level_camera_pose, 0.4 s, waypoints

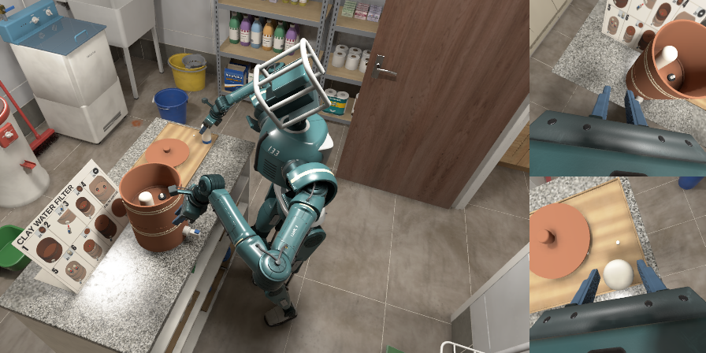R -242 1217 1463, -47 86 19, 38 1 92, 66. L -230 965 704, -57 82 3, 5 0 100, 26. Base. Camera 2116, 4 73 68, 100 -5 0
R439804616453586519538501592066 L443741426443582503505500600026 B500500500

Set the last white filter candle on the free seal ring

R439804616453586518538502592036 L442741426
